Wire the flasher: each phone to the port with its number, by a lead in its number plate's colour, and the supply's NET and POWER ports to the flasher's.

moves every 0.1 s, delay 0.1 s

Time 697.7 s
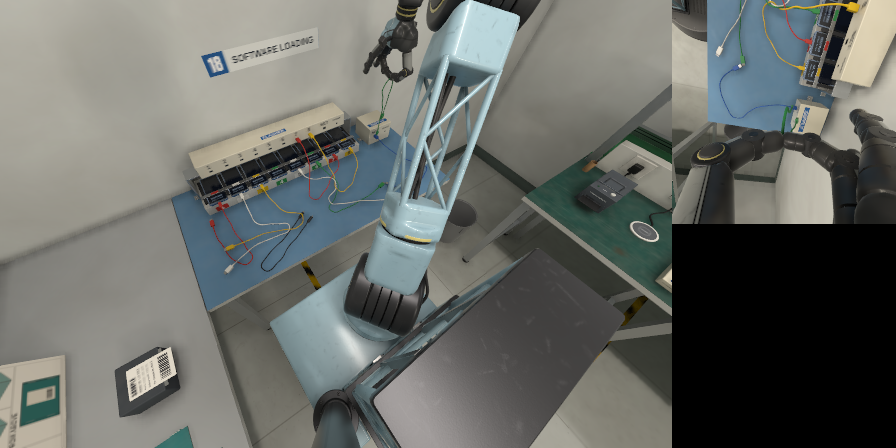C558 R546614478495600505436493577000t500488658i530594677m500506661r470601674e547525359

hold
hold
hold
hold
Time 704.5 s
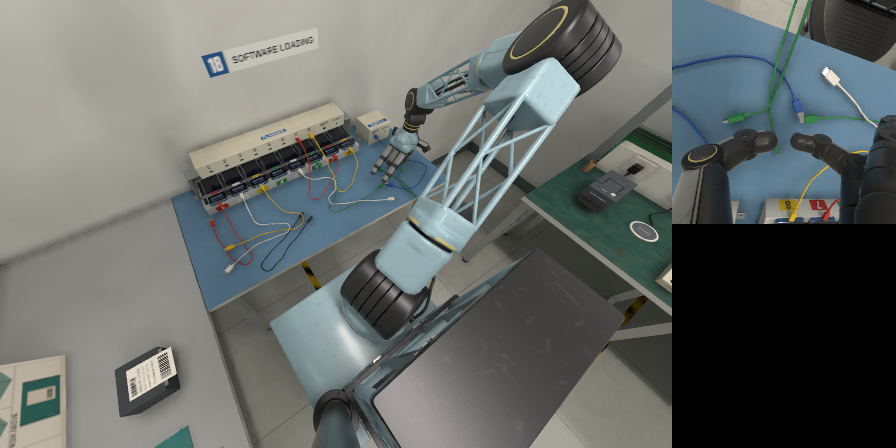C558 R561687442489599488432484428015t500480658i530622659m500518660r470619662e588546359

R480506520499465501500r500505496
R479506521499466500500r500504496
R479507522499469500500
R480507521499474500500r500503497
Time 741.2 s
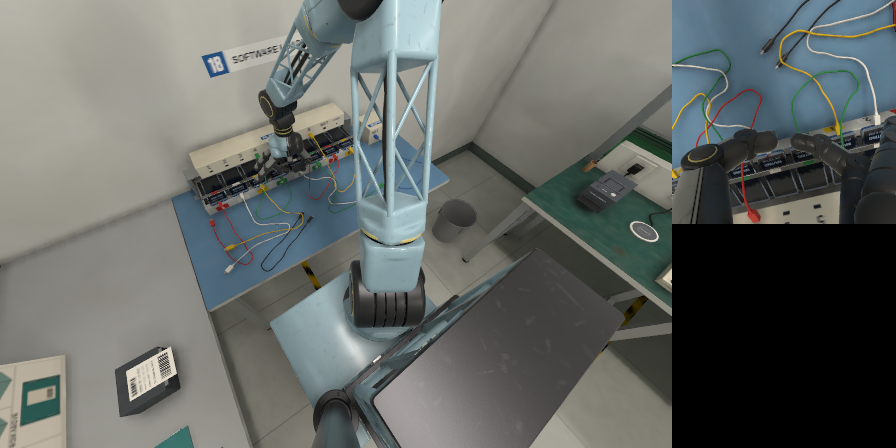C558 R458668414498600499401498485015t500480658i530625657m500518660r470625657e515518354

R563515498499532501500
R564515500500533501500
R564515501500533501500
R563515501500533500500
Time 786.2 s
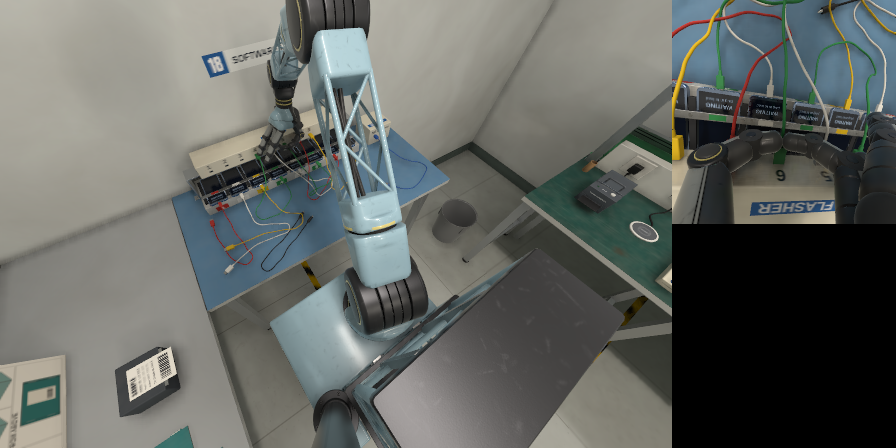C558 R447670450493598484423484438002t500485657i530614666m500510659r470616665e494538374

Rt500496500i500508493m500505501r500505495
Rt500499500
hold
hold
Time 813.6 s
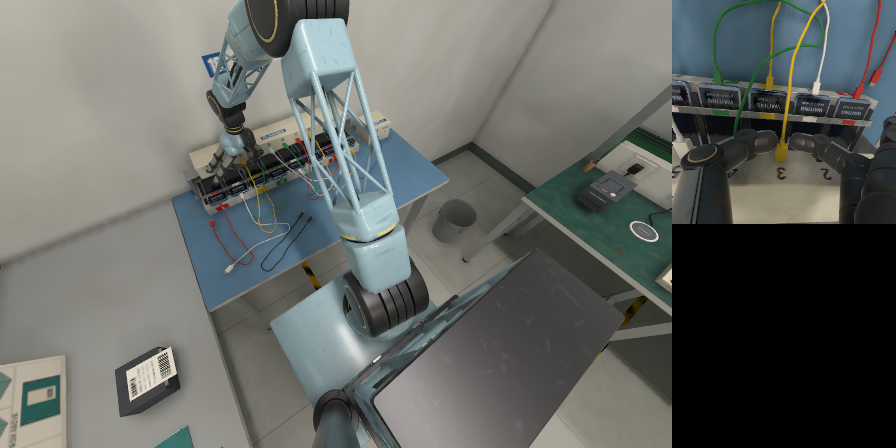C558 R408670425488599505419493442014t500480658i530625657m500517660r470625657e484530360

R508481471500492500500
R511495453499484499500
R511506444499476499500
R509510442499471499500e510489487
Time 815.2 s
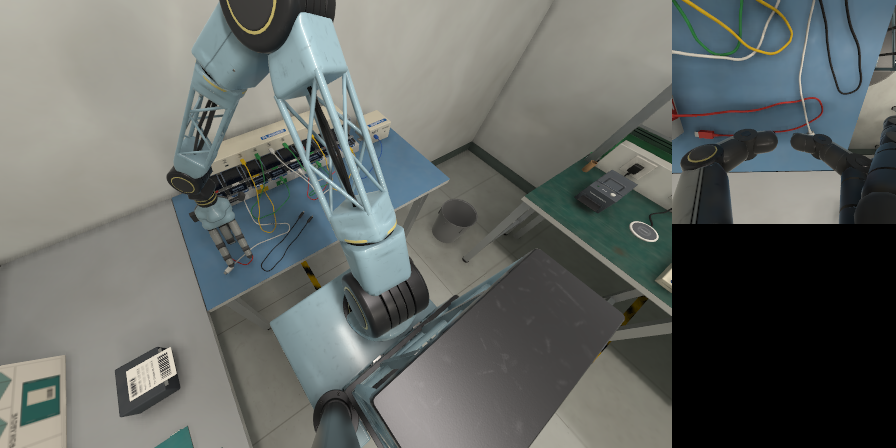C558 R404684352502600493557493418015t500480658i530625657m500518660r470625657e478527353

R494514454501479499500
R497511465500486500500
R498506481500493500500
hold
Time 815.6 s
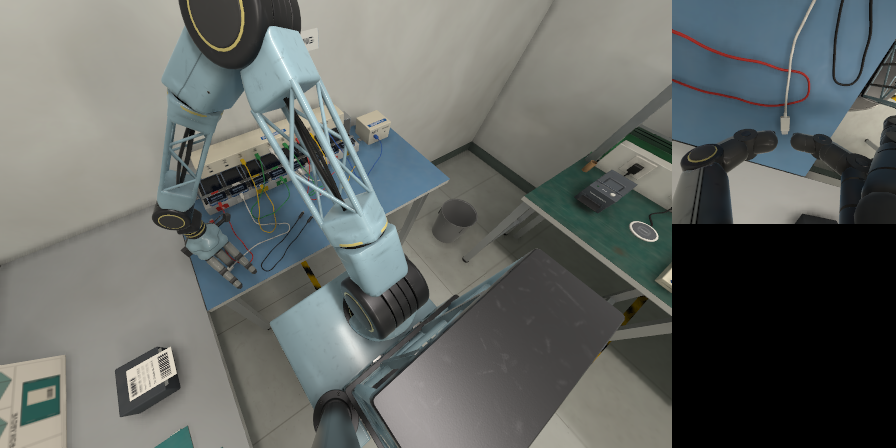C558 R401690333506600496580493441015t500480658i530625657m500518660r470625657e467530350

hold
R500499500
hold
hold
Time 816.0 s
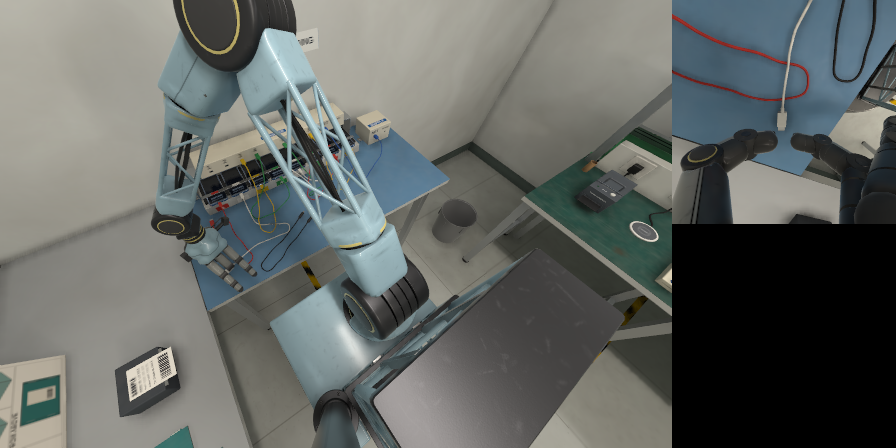C558 R401691331506600496581493442015t500480658i530625657m500518660r470625657e466530349

R505509505
R509518510500501500500
R510523512
R508522509500502500500
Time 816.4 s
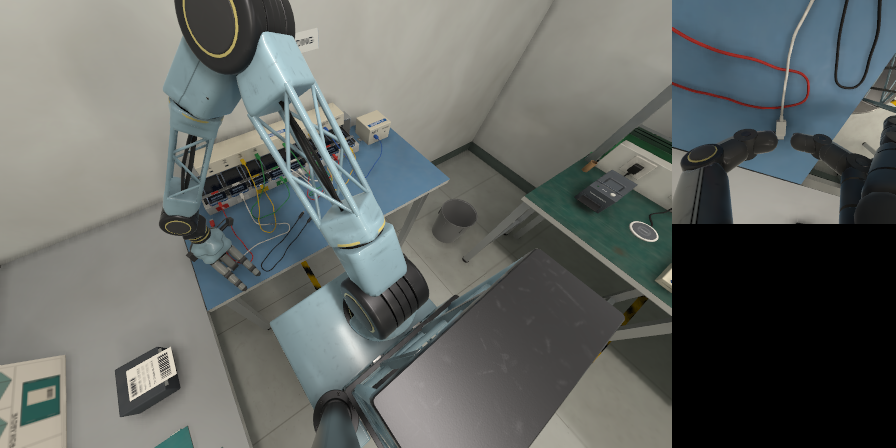C558 R403696334506600496581493442015t500480658i530625657m500518660r470625657e465532350

R505519506500501500500
R503516503
R501513501
R500510500
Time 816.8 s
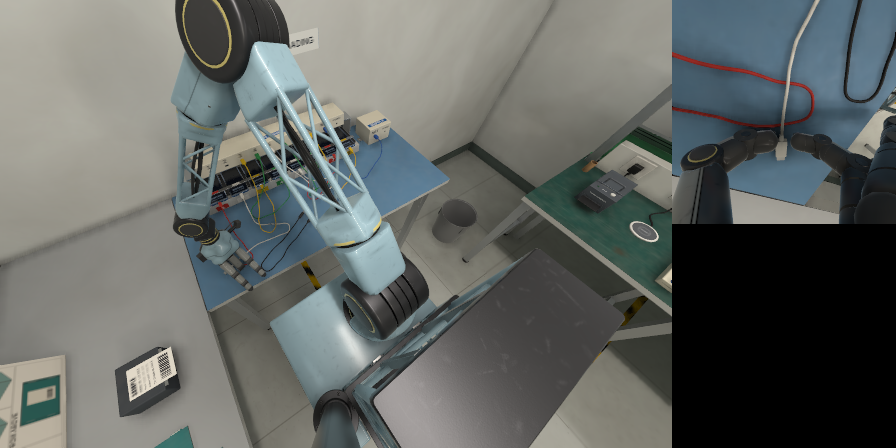C558 R405704336506600495580492441015t500480658i530625657m500518660r470625657e462536354

R500506500
R500502500
hold
Rt500501500m500499500
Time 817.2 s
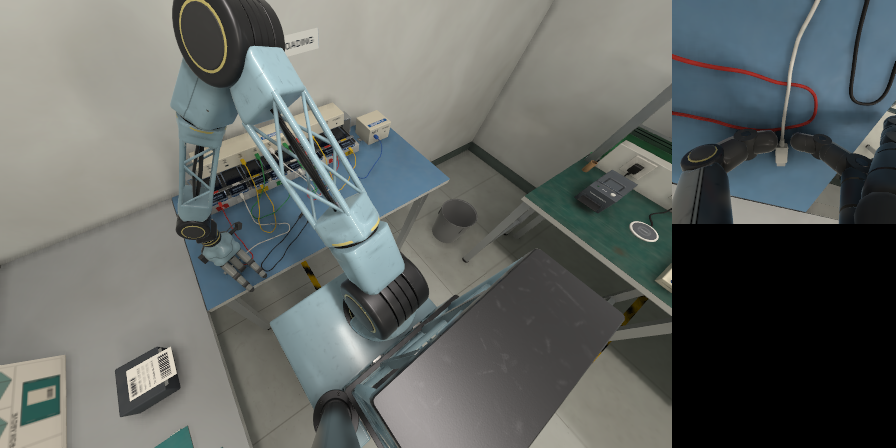C558 R405706336506600495580493441015t500480658i530625657m500518660r470625657e460538354

Rt500505500m500495500
hold
Rm500495500
Rt500504500m500495500
Rm500495500
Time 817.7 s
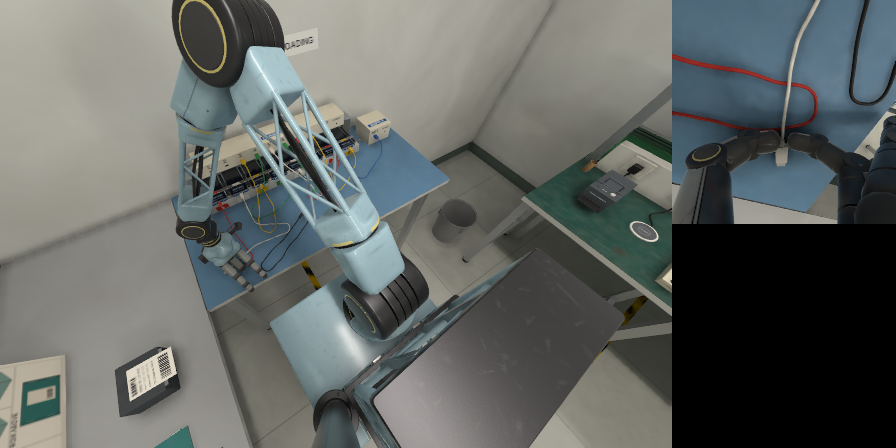C558 R405706336506600496580493441006t500484658i530625657m500514660r470625657e460538354

Rt500504500m500495500
Rt500504500m500495500
Rt500500499m500499500
Rt500503498i500497502m500494497r500498501
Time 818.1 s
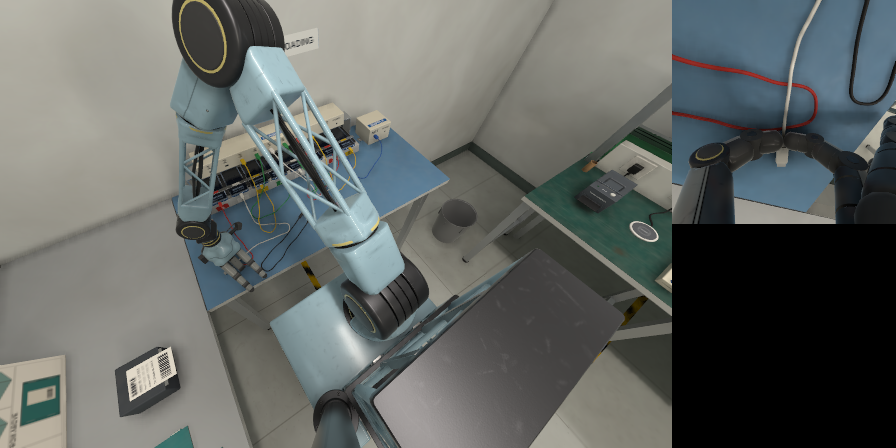C558 R405706336506600495580493441000t500487658i530625657m500509661r470625657e460538354

Ri500496504r500497503
Ri500494505r500495504
Ri500495504r500494505
Rr500497502
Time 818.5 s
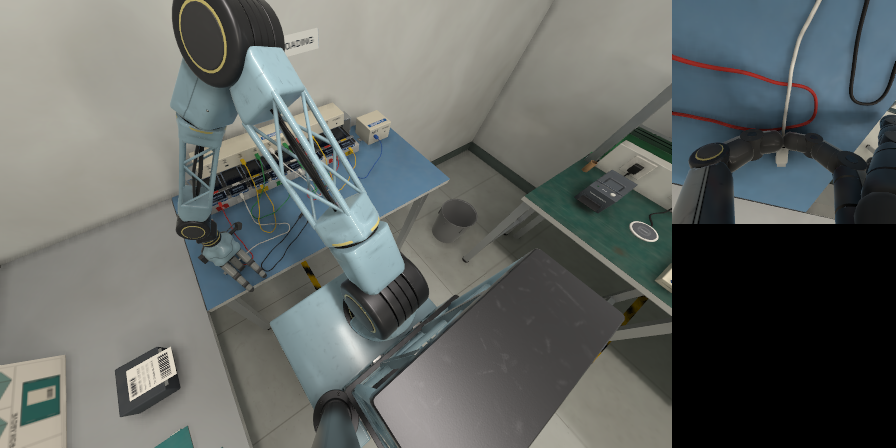C558 R405706336506600495580493441000t500487658i530621660m500509660r470623659e460538354

Ri500498502r500502498
R500498500i500499501
R500495500
R500487500i500501499
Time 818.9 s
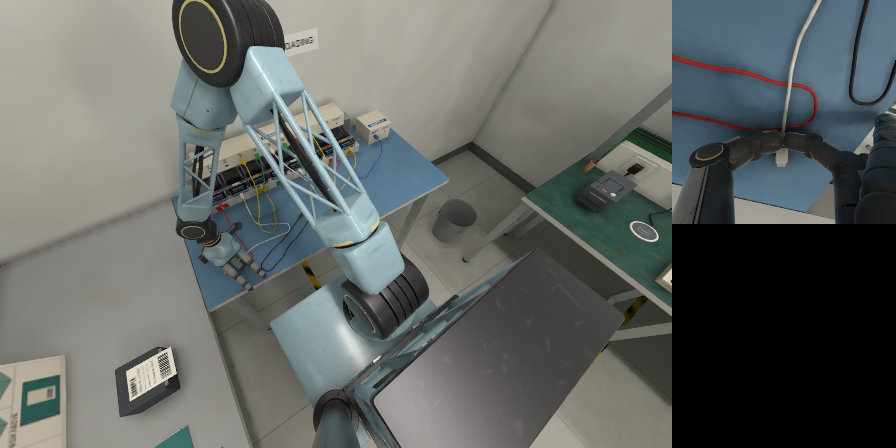C558 R405705336506600495580493441000t500487658i530618663m500509660r470615666e460538354

R500480500i500500499
R500475500
R501477500t500504498i500499501m500494497r500505496
R501486500m500495497
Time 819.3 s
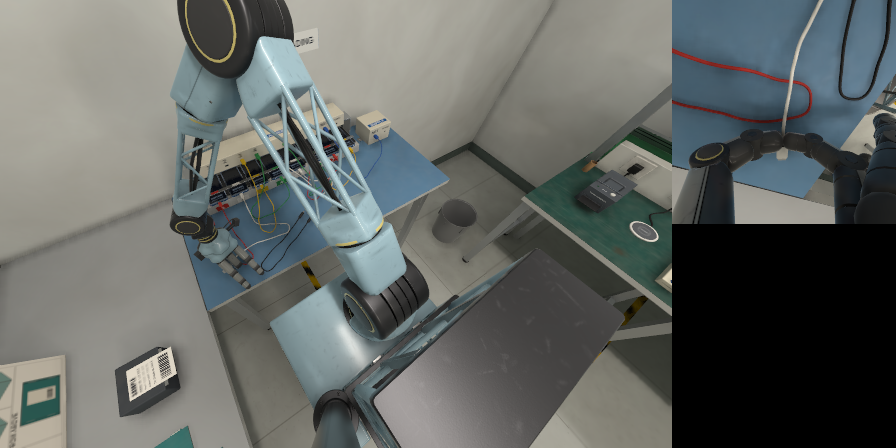C558 R405698336506600496580493441000t500487658i530616663m500508660r470615665e465533352

R500495500m500494497
Ri500498501
Rm500493496r500502498
Rt500505497i500498501m500492495r500501499
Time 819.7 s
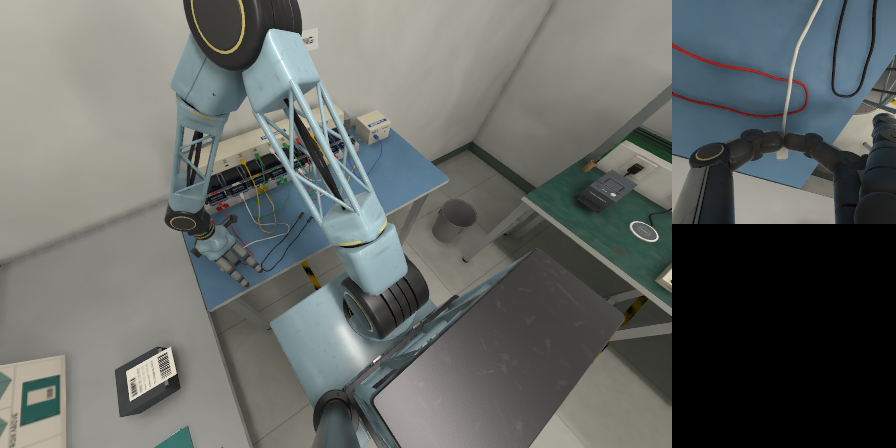C558 R405694336506600496580493441000t500487658i530616664m500508660r470617664e468531352

Ri500498502m500491495
R500498506499503500500t500506497i500497502r500502499e503498500
R500493518499509500500t500506496i500497502m500490494e509497504
R499489531498517501500t500507496i500497502m500489493r500501499
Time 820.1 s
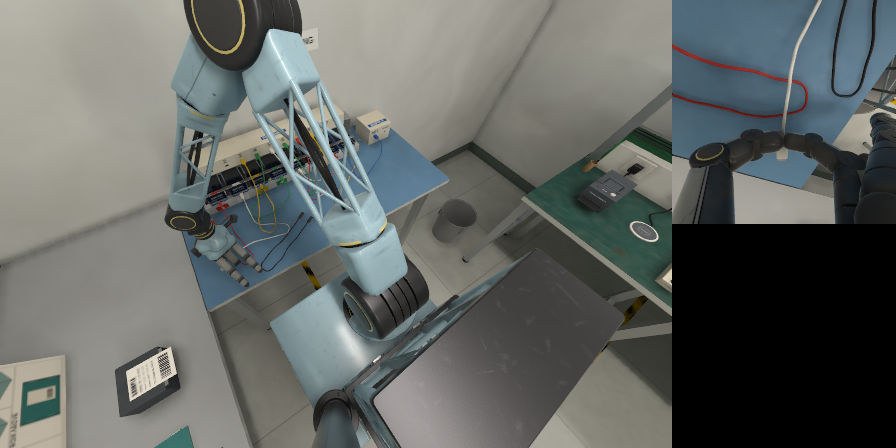C558 R405694337506600495580492440000t500487658i530614666m500508660r470615665e468531352

R499486540497525503500i500498502m500488493
R499485542497530504500t500508496i500497502r500497502
R500484540498532504500t500508495i500497502m500487492r500496503
R500486537498533504500t500509495i500498501m500486492r500496503
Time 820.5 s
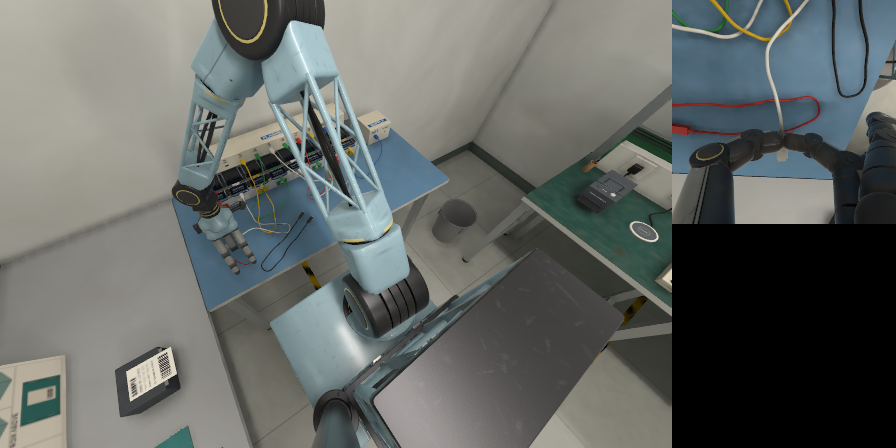C558 R404689351500600491556492418000t500487658i530610668m500508660r470616665e477530356

R500487535498533504500i500497501m500485491r500496503
R501487534499532504500t500510494i500497502m500485490
R502487532500532504500i500497502m500484490r500498501
R501487532500532505500t500511493i500497502m500483489r500498501
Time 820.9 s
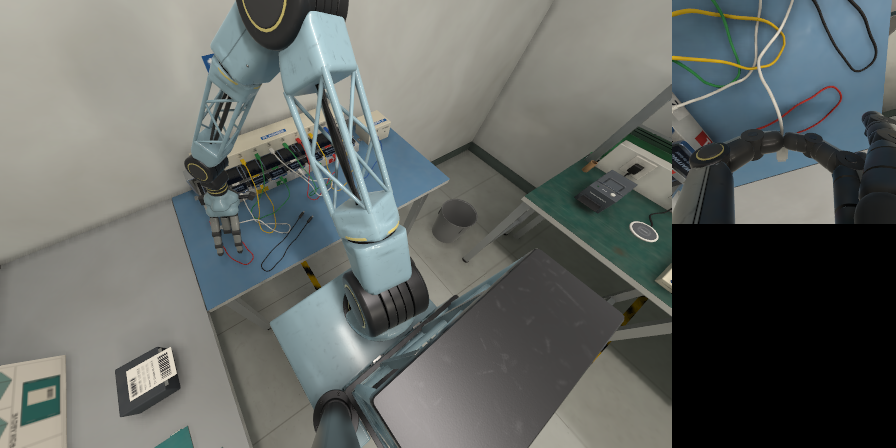C558 R404683366490599490512491401000t500488658i530606670m500508660r470611668e484526356

R501487532501532505500r500498501
R500487533502532504500i500497501m500482488r500496502
R499487533502532504500t500512493i500497501m500481488r500495503
R498487535502532504500t500512492i500497501m500480487r500495503
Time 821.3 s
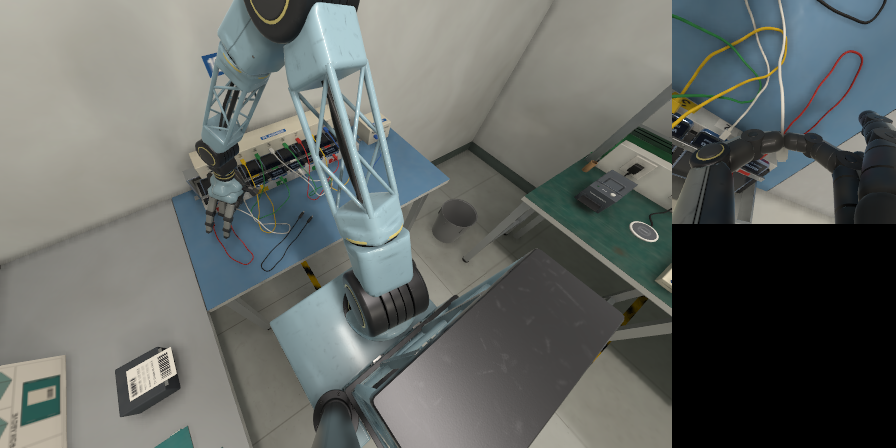C558 R404678380481598498466492406000t500488658i530603672m500508660r470608670e487522351

R498487539503532504500t500513492i500498501r500494503
R495486542504531503500i500498501m500479486
R492487545504528502500t500514491i500497502m500478485r500496502
R489491544503520502500r500496502
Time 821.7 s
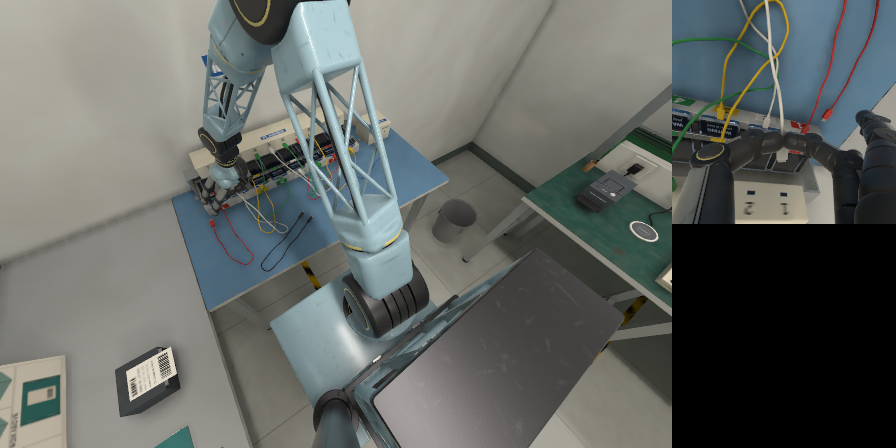C558 R403673397478597511428491431000t500488658i530600673m500508661r470601673e483520345

R487496536502509501500t500515491i500497502m500477484r500496502e484510505
R490500524501502500500t500515490i500497501r500496502
R494500510i500497501
Rm500476483r500498501
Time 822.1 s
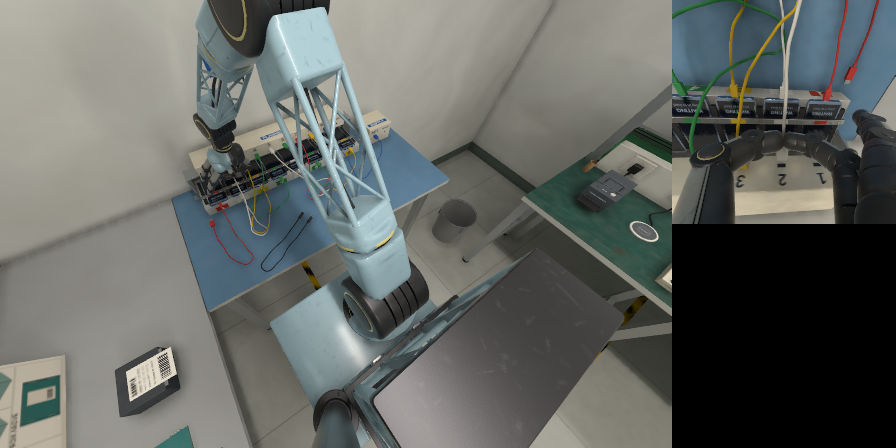C558 R398670411479596517417491445000t500488658i530597675m500508661r470597675e477523346

hold
hold
R503501496r500499500
R505500492
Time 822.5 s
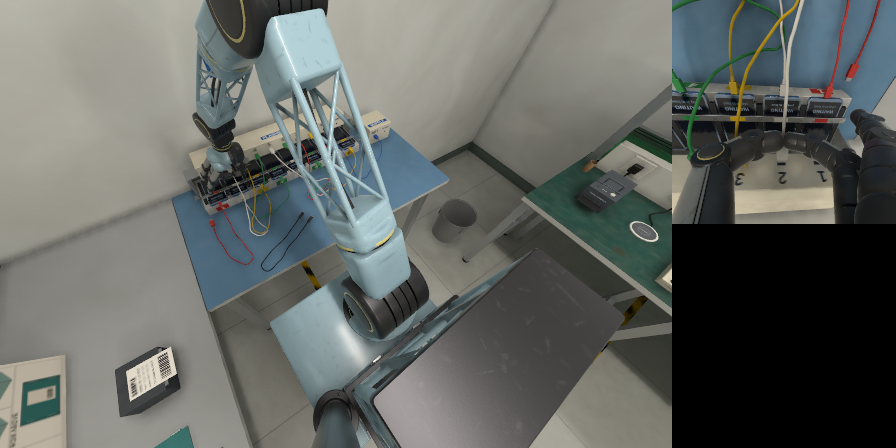C558 R398670412479596517417492445000t500488658i530595676m500508661r470595676e477523346

R504500493
hold
hold
hold
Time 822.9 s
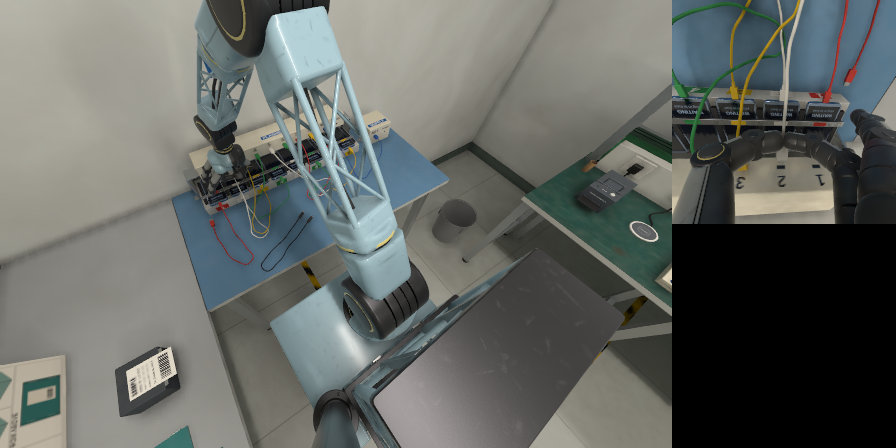C558 R399670410479596518417492445000t500488658i530595676m500508661r470594676e477522345

hold
R498499505498500499500
R495499509497500498500
R494500512496499498500
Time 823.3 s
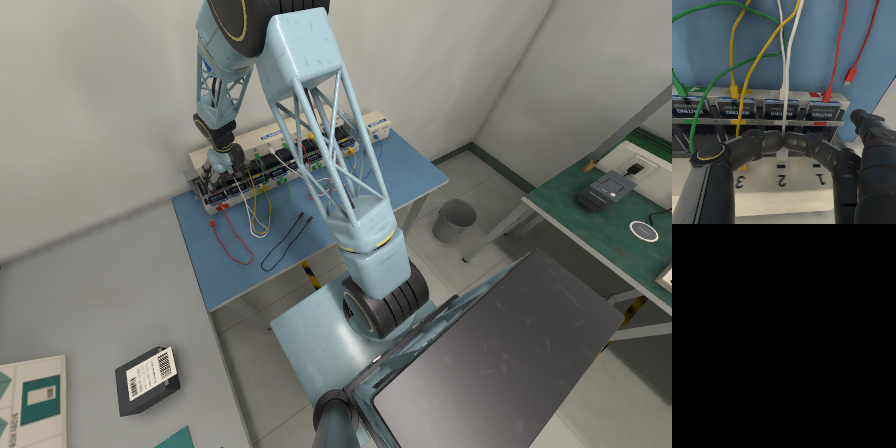C558 R399670411480597516417492445000t500488658i530595676m500508661r470594676e477523346

R493500510496499499500
R495500508
R497502506
R497502503
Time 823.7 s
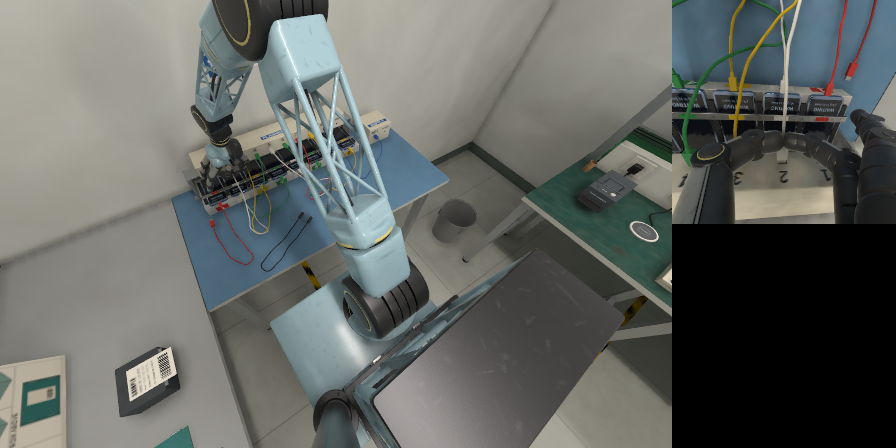C558 R396671415481598512417491445000t500488658i530595676m500508661r470594676e476526351

R497502503500499500500
R498500503500498500500
R498499504500498500500
R497498504500497500500
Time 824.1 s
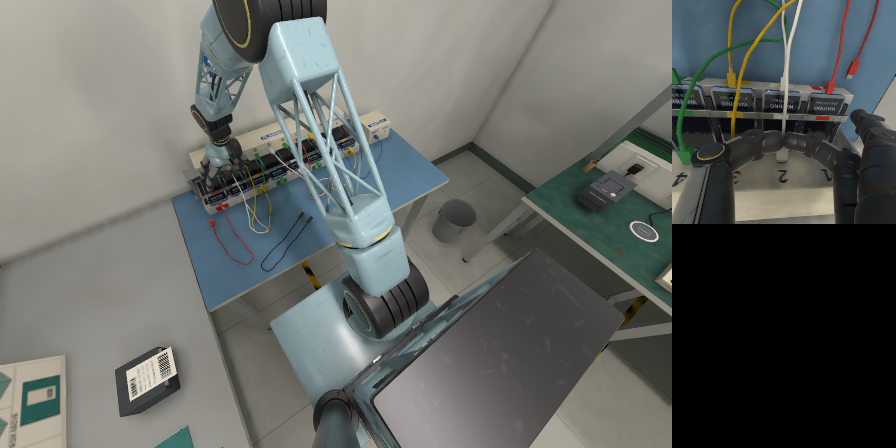C558 R396671416481598511418491444000t500488658i530595676m500508661r470594676e476527353

R496498505500497500500
R495498506501497500500
R495498506501497500500
R495498507
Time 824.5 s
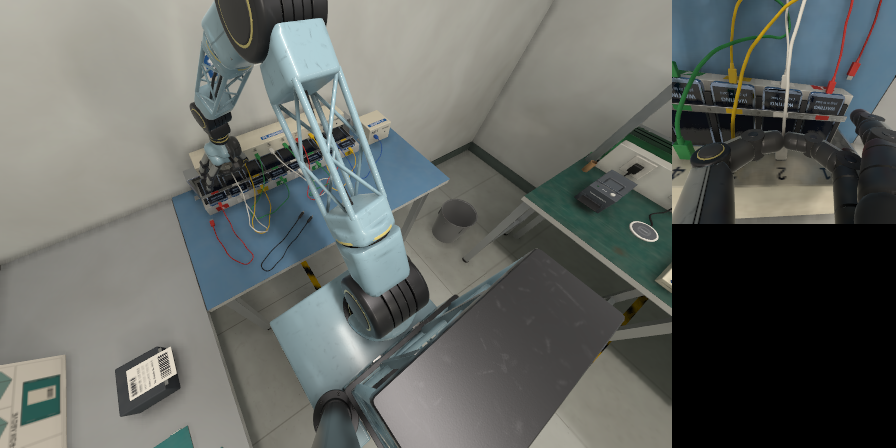C558 R394671417481598510420491440000t500488658i530595676m500508661r470594676e476528354

R495498508
R496499506t500513491i500501500m500479486r500501500
hold
Ri500502499r500502499
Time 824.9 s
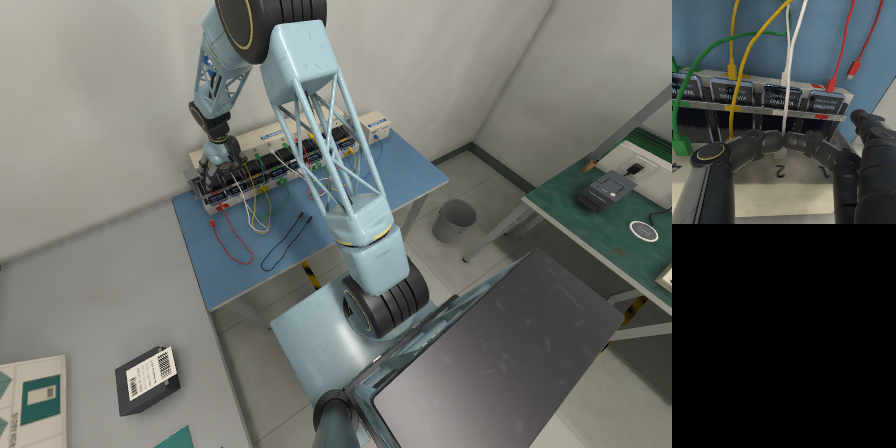C558 R394671418482598510421491439000t500488658i530596676m500508661r470595676e476529355

Rt500511493i500503499m500483489r500503498
R499498504t500509495i500505497m500486492r500506497
R500498502t500506496i500508496m500490494r500508496
R501498500t500504498i500510495m500494497r500510495
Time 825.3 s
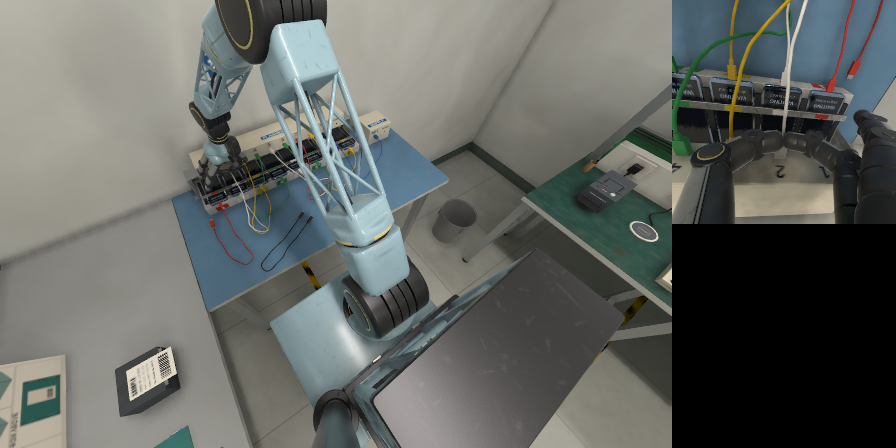C558 R394671418481598510421491439000t500488659i530599674m500508661r470599674e476529355

R502498498t500505497i500510494m500493496r500510494
R502499498i500508495m500492496r500508495
Rt500506496m500491495
Rm500490494
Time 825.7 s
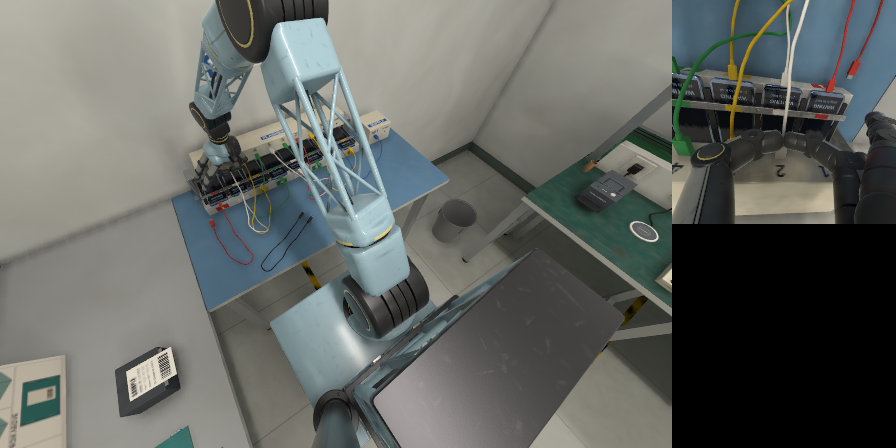C558 R394670417481598511421491439000t500488659i530611668m500508661r470610668e476528354

Rt500507496
Ri500499500
Rt500503496i500503498m500494495r500504498
Rt500497498i500509493m500503498r500509493
Rt500493499i500512491m500509499r500512491
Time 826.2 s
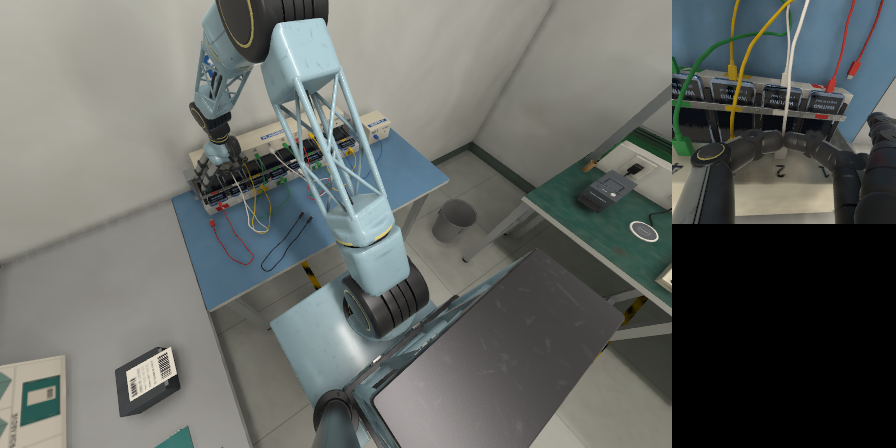C558 R394671417481598511421491439000t500487659i530613666m500508661r470614666e476528354

Rt500493500i500510492m500510500
Rr500506495
Rm500503500
hold
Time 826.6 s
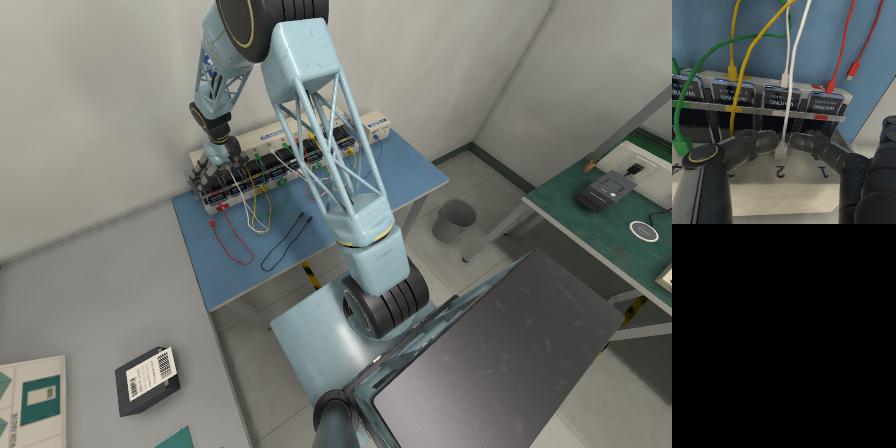C558 R394670417481598511421491439013t500481658i530624657m500517660r470624658e477528354

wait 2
R502487497t500499500m500501500
R505477490
R509482472499502499500
R510498454498504498500t500499500
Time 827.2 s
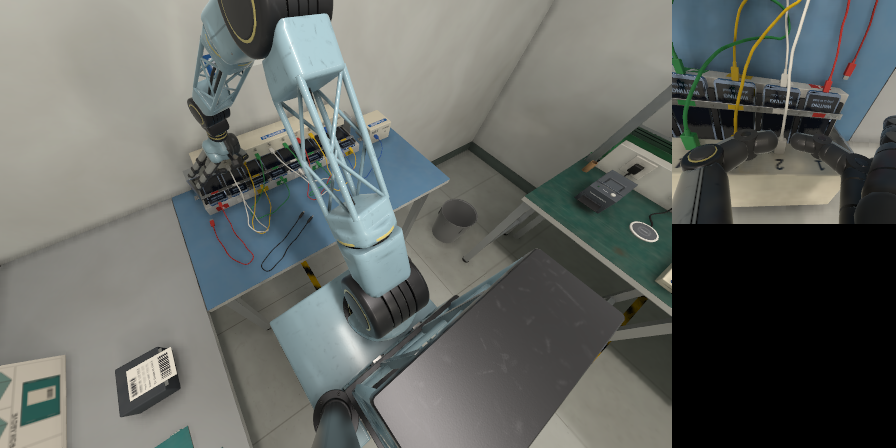C558 R396666415481598511421491439015t500480658i530624657m500518660r470624658e479525351

R509510444496506498500
R508515442495508497500
R502520445495509496500
R491526448495509496500
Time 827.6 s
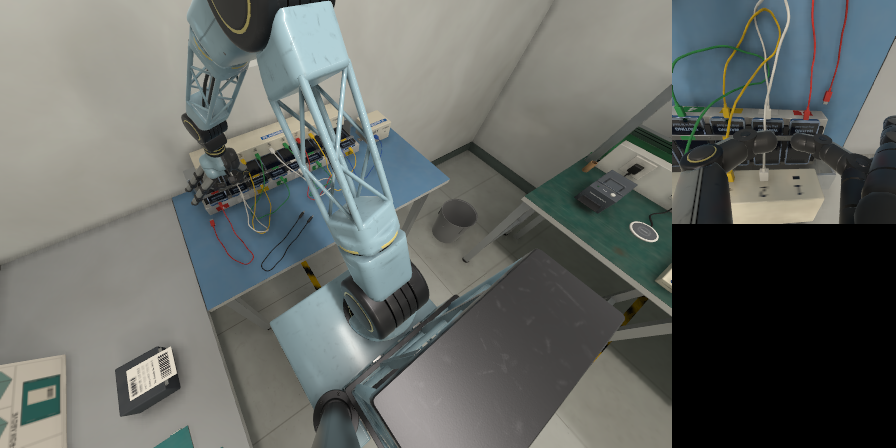C558 R399668394484598508416491447016t500479658i530624657m500518660r470624658e478519341

R476530461494509496500
R463534476494510497500
R454534492494509497500
R452531501495507498500
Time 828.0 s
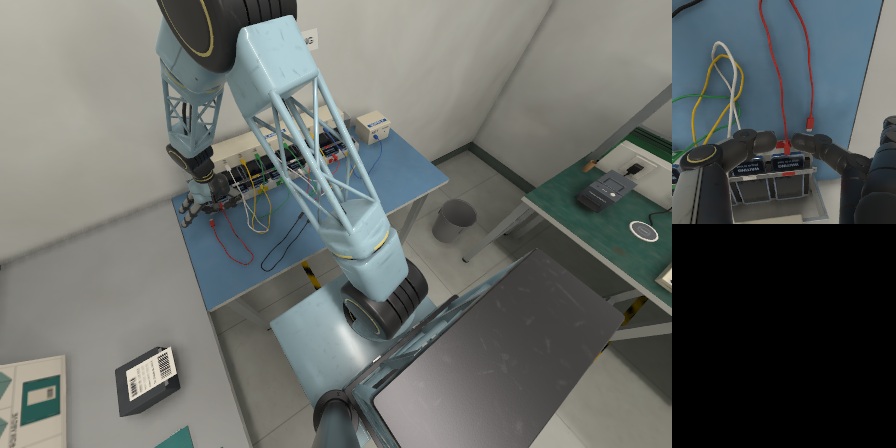C558 R391680378490599502409492460016t500479658i530624657m500518660r470624658e465524339

R458523508497505499500
R469516509498503500500e475525508
R483508505e487513503
R495502502500501501500e497504501
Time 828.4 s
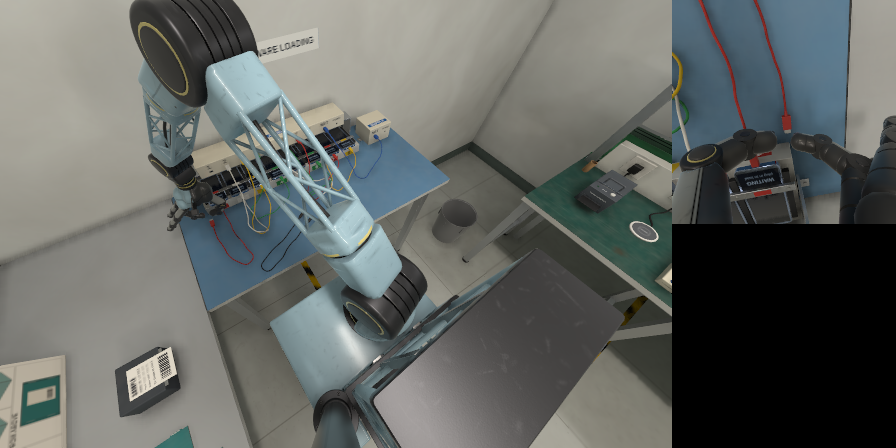C558 R374690379493600497406493468016t500479658i530624657m500518660r470624658e451538344

hold
hold
hold
hold
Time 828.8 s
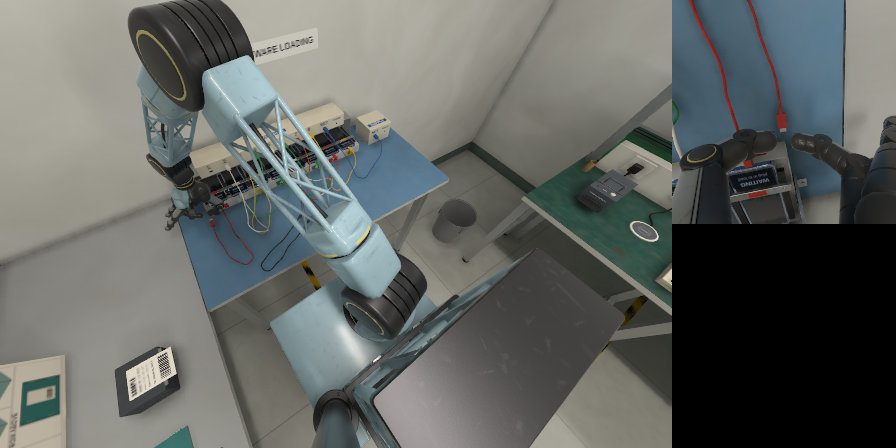C558 R372691380493600497405492469016t500479658i530624657m500518660r470624658e450539344

hold
R501500501
hold
hold
hold
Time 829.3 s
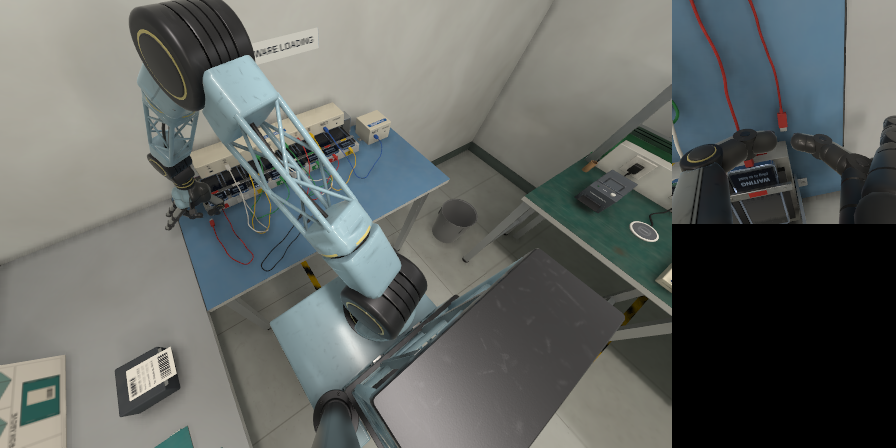C558 R373691380493600497405492469016t500479658i530624657m500518660r470624658e450539344

R502509494
R504518489
R505524488500499500500
R504522491
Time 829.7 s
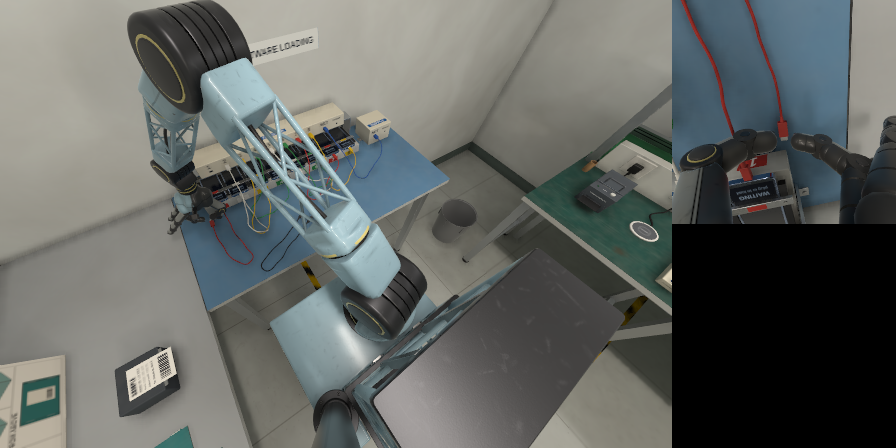C558 R374696377493600497405492469016t500479658i530624657m500518660r470624658e449540344

R503520494
R501517496
R500513499
R501510500
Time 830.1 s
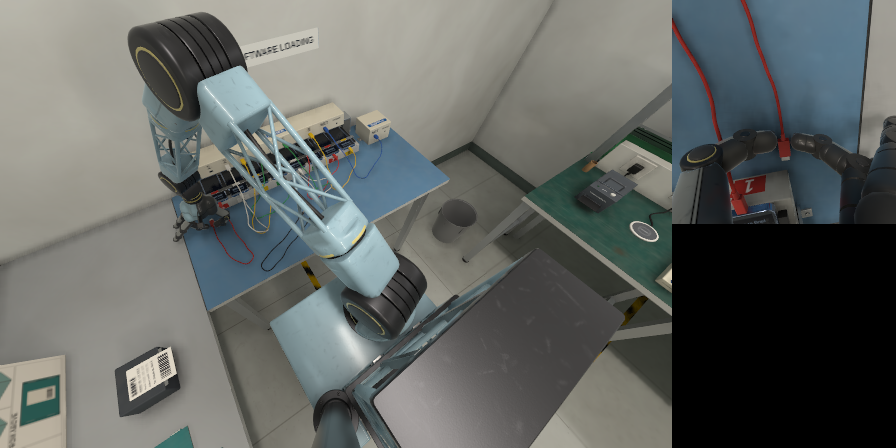C558 R375704375493600497406492468016t500479658i530624657m500518660r470624658e445544346

R501506500
hold
hold
Rt500503500m500497500
Rt500505500m500495500
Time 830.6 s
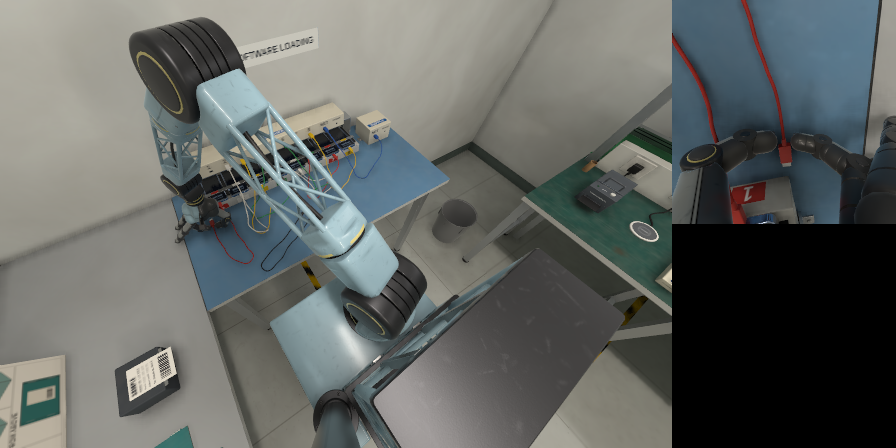C558 R375706375493600497406492468016t500480657i530624657m500518660r470624658e444545346

hold
Rt500504500m500495500
Rt500503500m500495500
Rt500503500m500495500
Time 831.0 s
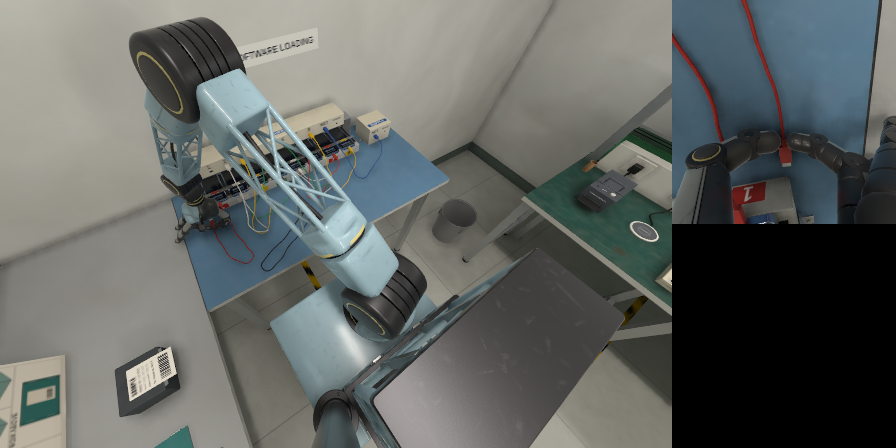C558 R375706375493600497406492468006t500484658i530624657m500513660r470624658e444545346

Rt500503500m500495500
Rt500504500m500495500
Rt500504500m500495500
Rt500504500m500500499
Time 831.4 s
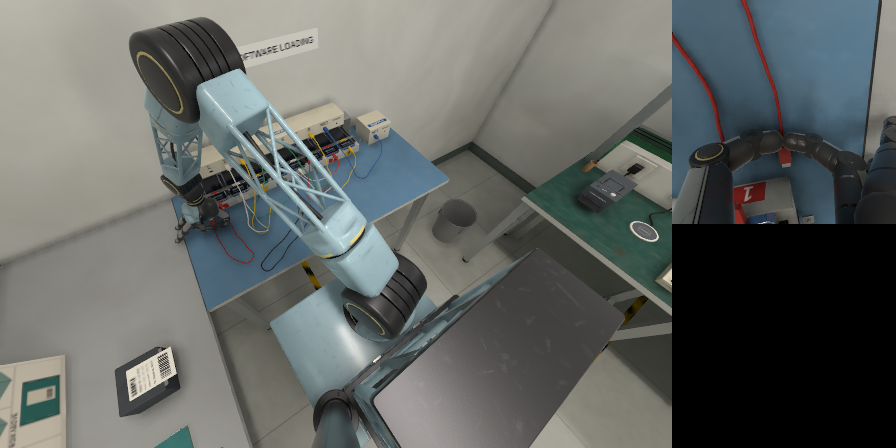C558 R375706375493600497406492468000t500487658i530624657m500508661r470624658e444545346

Rt500503498i500499501m500494497r500500499
Ri500496503m500493496r500498501
R500500500t500503497i500495504r500497502
R500498500t500503498i500495504
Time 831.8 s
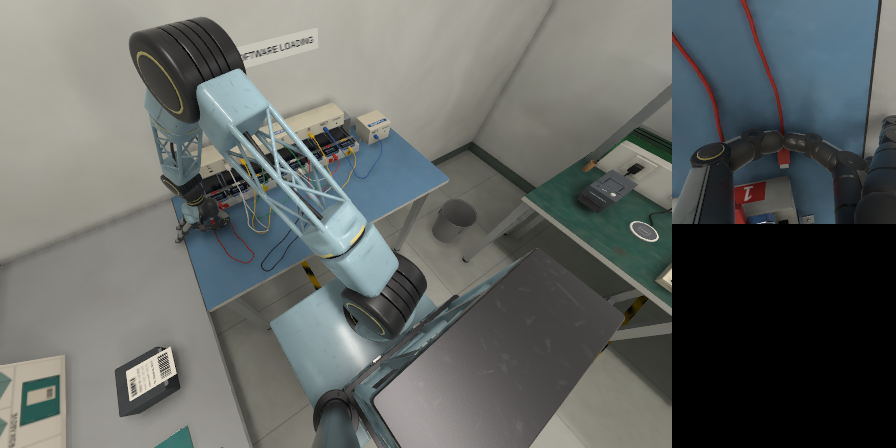C558 R375706375493600497406492468000t500488658i530622659m500508660r470620662e444545346

R500491500i500495504m500493496r500502499
R500483500t500504498i500495504m500492496r500503498
R500477500t500505497i500495504r500502498
R500475500i500496503m500491495
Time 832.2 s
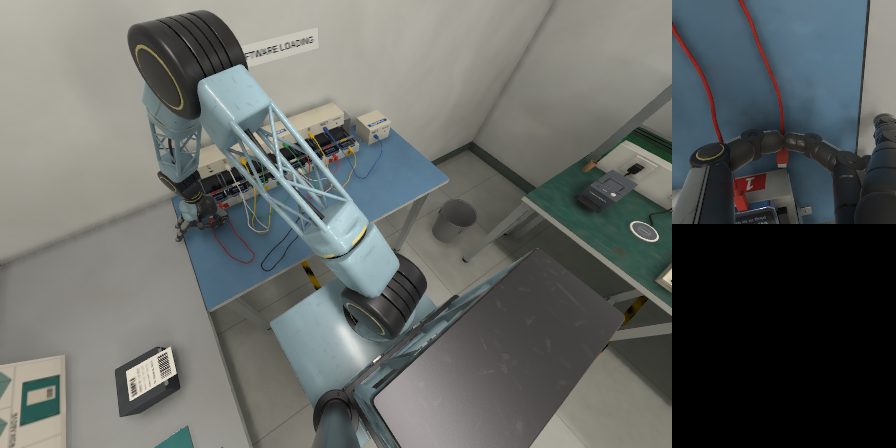C558 R375701375492600497406492468000t500487658i530616664m500507661r470619662e446543345

R500480501t500506496i500496502m500490494r500499501
Ri500497502
R500498500t500507496i500497502m500489493r500502498
Rm500488493r500501499
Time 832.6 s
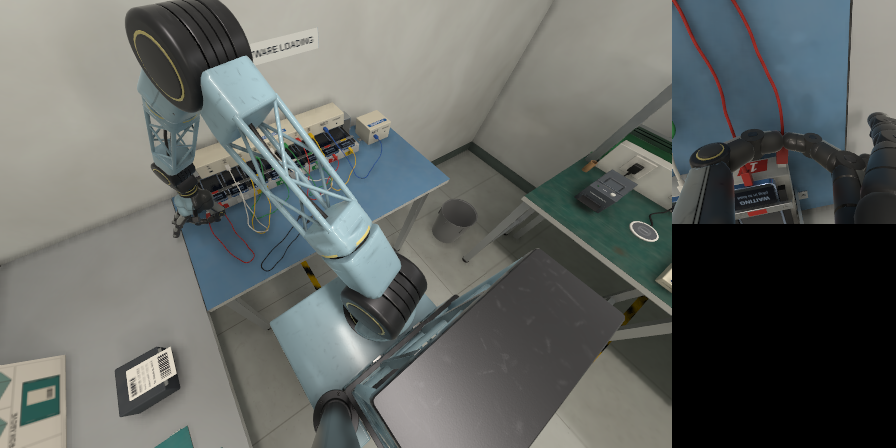C558 R375695375492600497406492468000t500487658i530612667m500507661r470616664e449539343

Rt500508495i500497502m500487492r500499500
Ri500497502r500496503
R502499500t500509495i500497502m500486491r500495504
R510491500500499500500i500497502m500485491r500493504
